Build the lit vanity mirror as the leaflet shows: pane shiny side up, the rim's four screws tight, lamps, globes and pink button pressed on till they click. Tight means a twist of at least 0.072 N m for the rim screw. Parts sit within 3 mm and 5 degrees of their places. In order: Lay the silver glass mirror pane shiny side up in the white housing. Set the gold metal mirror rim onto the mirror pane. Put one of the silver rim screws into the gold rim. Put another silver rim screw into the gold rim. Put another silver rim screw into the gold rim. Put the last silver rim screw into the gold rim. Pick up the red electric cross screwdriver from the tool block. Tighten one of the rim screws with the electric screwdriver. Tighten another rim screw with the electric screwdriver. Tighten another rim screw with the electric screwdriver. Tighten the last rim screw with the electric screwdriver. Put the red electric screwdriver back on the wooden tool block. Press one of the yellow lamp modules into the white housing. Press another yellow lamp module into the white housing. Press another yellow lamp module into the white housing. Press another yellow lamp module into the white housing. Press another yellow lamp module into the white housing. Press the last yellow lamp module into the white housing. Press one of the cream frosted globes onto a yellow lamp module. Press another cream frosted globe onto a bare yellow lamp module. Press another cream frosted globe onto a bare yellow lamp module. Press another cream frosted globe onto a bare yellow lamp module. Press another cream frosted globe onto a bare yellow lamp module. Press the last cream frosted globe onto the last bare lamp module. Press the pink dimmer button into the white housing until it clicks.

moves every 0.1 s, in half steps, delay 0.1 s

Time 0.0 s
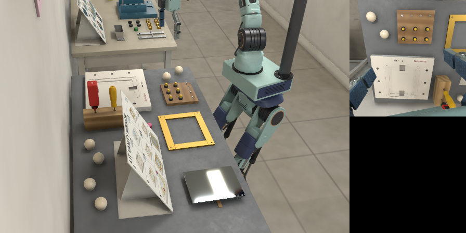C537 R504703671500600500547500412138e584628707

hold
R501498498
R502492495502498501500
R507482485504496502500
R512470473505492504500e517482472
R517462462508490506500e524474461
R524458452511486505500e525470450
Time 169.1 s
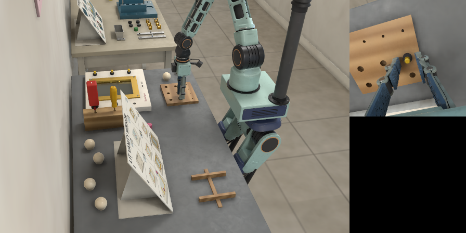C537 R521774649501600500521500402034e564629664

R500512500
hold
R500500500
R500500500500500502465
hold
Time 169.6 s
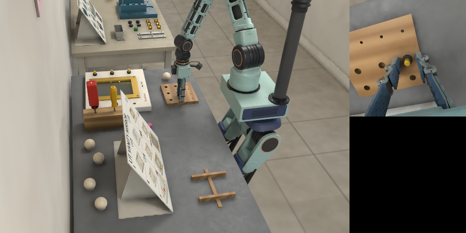C537 R521776649500600500521500402034e562630665

hold
hold
hold
hold
hold
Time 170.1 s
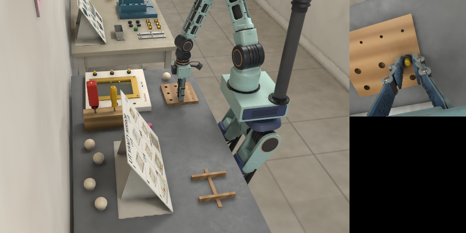C537 R521776649500600500521500402020e563629665

hold
R500484500
R498468500
R490456497e534484489
R477456493e524490491
R445468486e490504503
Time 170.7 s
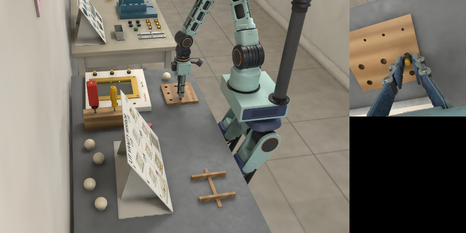C537 R519768649499600500521500402020e569626662

R417484476e454522513
R403492472e437530515
R399492471e434532511
R399490473e434534507
R399492473e435536503
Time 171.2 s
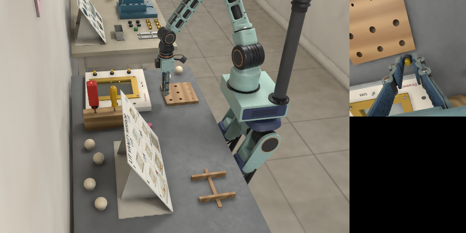C537 R496764642501600500521499402020e553634665

R401492473e436536497
R403492472e436536493
R409494473e441536491
R418500478e445536488
R447514486e461530492
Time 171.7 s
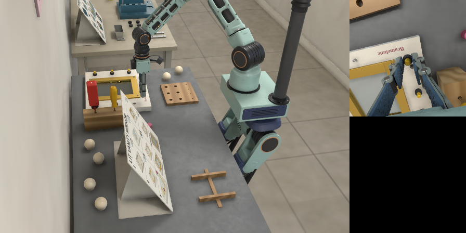C537 R470762635501600500521500402020e536644663

R473524492
R492518499
hold
hold
hold
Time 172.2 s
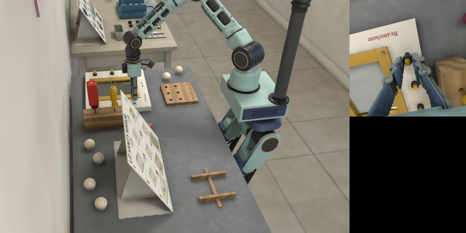C537 R465766633500600500521500402020e532647663

hold
R500514500
R498528500
R498532500
R500528500
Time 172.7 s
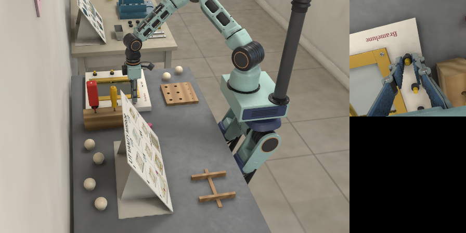C537 R465771633500600500521500402020e530650663

R500524500
R500526500
R500524500
R500514500
R500506500
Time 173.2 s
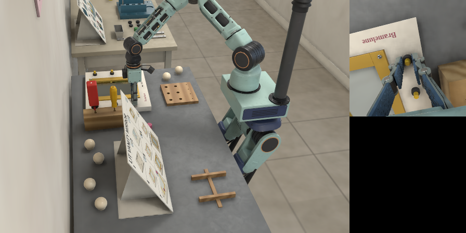C537 R465773633500600500522500402020e529651663

R500496500
R500494500
hold
hold
R500498500500500500515
hold
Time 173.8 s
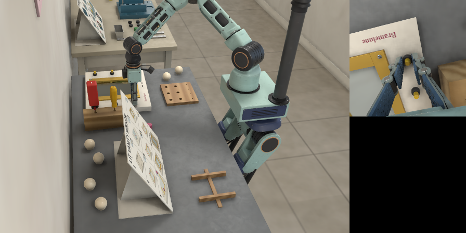C537 R465773633500600500522500402021e529650663

R500502500
R500502500
hold
hold
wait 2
R500484500e507496505
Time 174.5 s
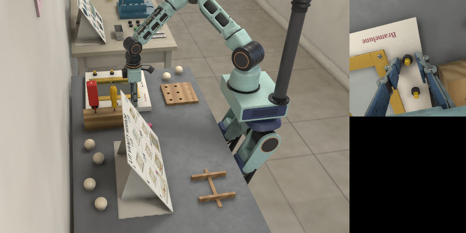C537 R465773633500600500522500402035e529650663

R500464500
R502452502500502502500
R507452509499504504526
R525466538501508506500
R545484567501510510500
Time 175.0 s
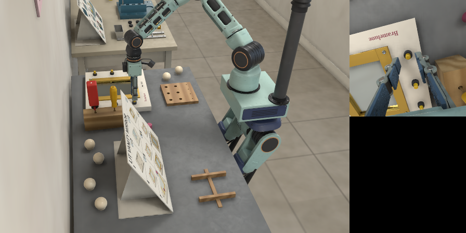C537 R466763635497600500519500402038e537643663

R556494585501510510500e576466531
R560498590499510510500
R558500587499512510500
R558498587501512510500
R560498590501510510500
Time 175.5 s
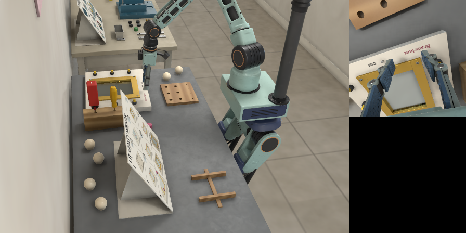C537 R481761658487599500509502400061e558635670

R558500587501510510500
R560500590501512510500e576492519
R558498587501510510500
R562498590501510510500
R560498590501512510500
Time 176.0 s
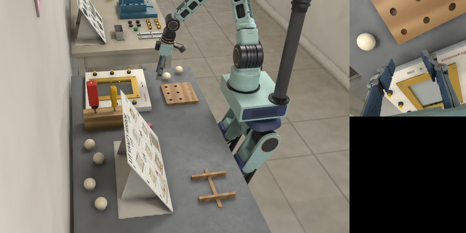C537 R496761682477597502499502400061e579633675

R558500587501512510500
R560500590501512510500
R560498590501512510500
R558498587501510510500e582530522
R555502583501510510500
